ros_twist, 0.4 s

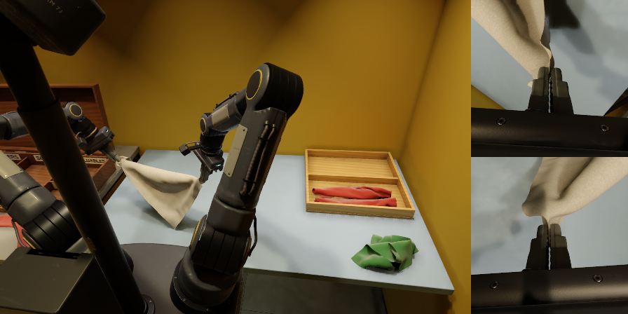R 413 -61 1016, 9 29 -95, 71 66 27, 2. L 484 298 1021, 12 -44 -89, -23 86 -45, 2. Base. Camera -360 -339 1634, 81 17 -56, 16 -98 -7

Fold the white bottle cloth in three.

right_twist: {linear: {x: -0.038, y: -0.029, z: 0.067}, angular: {x: 0.10, y: -0.02, z: -0.16}}
right_gripper: {position: 0.000}
left_twist: {linear: {x: 0.016, y: -0.035, z: 0.054}, angular: {x: -0.04, y: -0.02, z: -0.01}}
left_gripper: {position: 0.000}
cmd_vel: {linear: {x: 0.000, y: 0.000}, angular: {z: 0.000}}
